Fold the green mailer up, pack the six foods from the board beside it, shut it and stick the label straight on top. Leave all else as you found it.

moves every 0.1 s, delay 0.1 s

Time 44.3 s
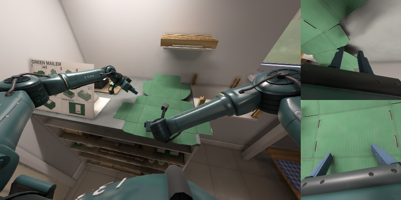C539 R510613336504574567600500493104e572534299 L475602395553579532449500586036e406546314 E512540

R498511481
R499511487496500500500
hold
hold
hold
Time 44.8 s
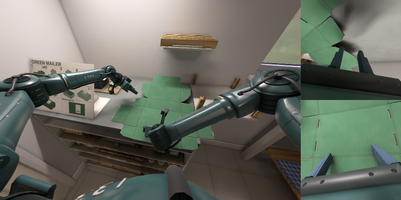C539 R509613331505574567600500493104e571535300 L475602395553579532449500586036e406546314 E512540

L503505506504495495464
L505510511507491490500
L505512512508489488500
L505511512508490489500
L507513511506494493500
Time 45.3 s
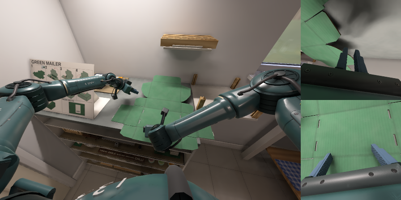C539 R509613331505574567600500493104e571535300 L477606399558567546439500579013e404550313 E512540

L510515511502498497500
L518515516
L526512522
L525509521
L519506517
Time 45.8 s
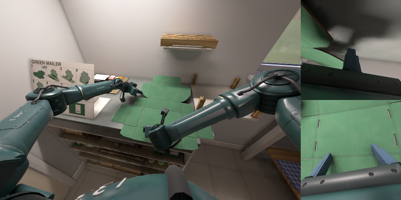C539 R509613331505574567600500492104e571535300 L486613407560563549436500577000e414557317 E512540

L511501510
L505497503
L502490498501499499500
L501484495502500498500
L503480493503503496500
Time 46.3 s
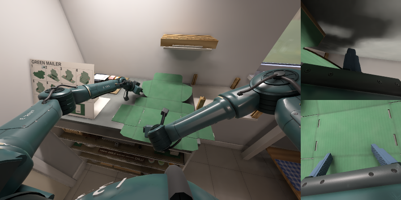C539 R509613330505574567600500492104e571535300 L489611410560562551436500576000e420558319 E512540

L505480491504506494500
L507481487505510494500
L508483484504514494500
L509484483503516494500
L509484482504516494500
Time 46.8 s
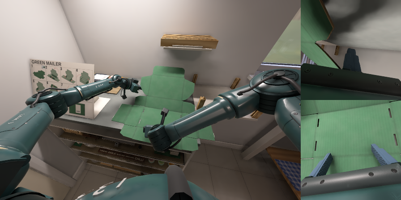C539 R509613330506574567600500491104e571535300 L491601403574552543449500586000e413560316 E512540

L508485479503516494500
L508486476502517494500
L507487475502517493500
L507488474502516494500
L504492471501516496500
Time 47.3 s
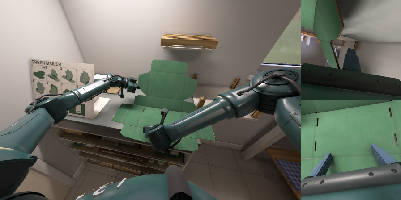C539 R509613330506574567600500491104e571535300 L494594392589540522476500597000e411565313 E512540

L501494469501516499500
L500496469500516500500
L499497472500515500500
L499499482500510500500
L500500493
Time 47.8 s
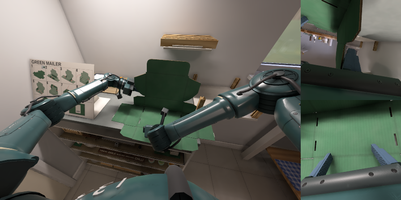C539 R509613330506574567600500491104e571535300 L494591377593537497503499600000e409566312 E512540

hold
hold
L499502490499504500500e498497500
L498503480499509501500
L497504476500511501500
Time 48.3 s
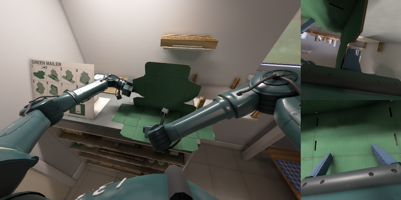C539 R509613330506574567600500492104e571535300 L494592373592537492509500600000e408566311 E512540

L496505475500510500500
L496507472500506500500
L496511469
L495516467
L496518468499501500500
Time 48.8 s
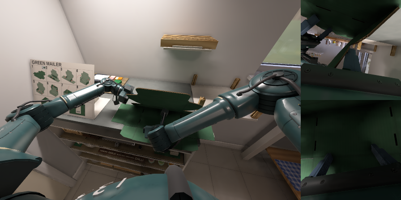C539 R509613330505574567600500492104e571535300 L491595359591538482520499598000e402567307 E512540

L498513477
L499507490
L503499506
L507490521
L508485533
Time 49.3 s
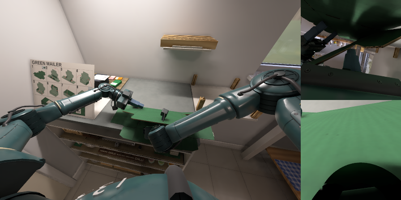C539 R509614330504575566600500494104e571535300 L491597355591537481521499598000e397569303 E512540

L506486539499499501500
L506490545500494500500
L506494550500488500500
L504501555500483501500
L501507555500482502500
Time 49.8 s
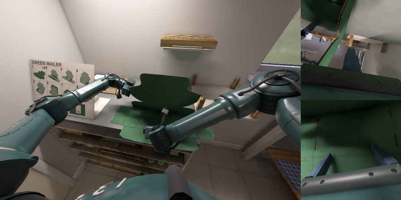C539 R509614330504575566600500494104e572535300 L494592377592538490511500599000e411566313 E512540

L499511544500484504500
L497512532500487505500
L496512525500488506500
L494512521500491508500
L488510507503499515500e496484503
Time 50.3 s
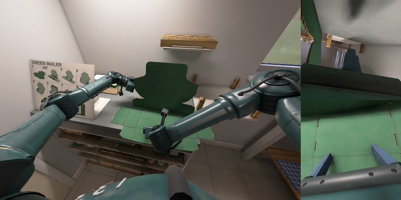C539 R509614330504575566600500494104e571535300 L493597395588546512486500599000e420564317 E512540

L480508494505506522500
L474506487505510526500
L474506486505511527500
L474505487505512527500
L476505488505511525500
